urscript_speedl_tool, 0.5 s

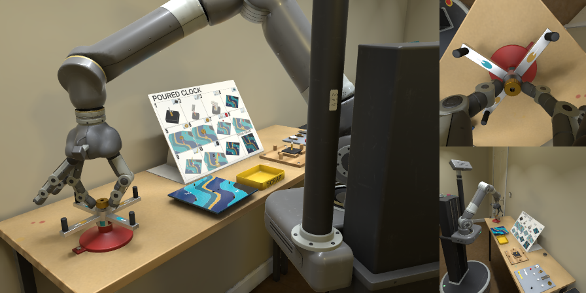R -271 355 768, 0 100 0, -100 0 5, 29, tips 0 -28 176, 30 125 157, 0 24 178, -30 121 161. Base. Camera 1315, -1 30 95, 100 2 0

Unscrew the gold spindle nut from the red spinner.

speedl(in_tool([0.000, 0.000, 0.000, 0.00, 0.00, 0.00]), a=5)
rq_move(242)
set_thumb([0.000, 0.028, -0.008])
set_index([0.000, -0.020, 0.016])
set_middle([0.000, -0.044, -0.017])
set_ring([0.000, -0.022, 0.019])
set_base([0.000, 0.000, 0.000])
